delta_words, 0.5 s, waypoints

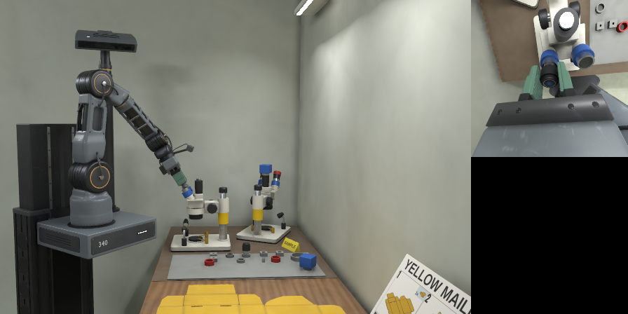R -216 245 1694, 52 85 5, 11 -1 -99, 28. Base. Camera 1306, 0 9 100, 100 -1 0

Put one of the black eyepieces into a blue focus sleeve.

R right 5 down 10 away 1 tipaway 0 open 15 B500500500
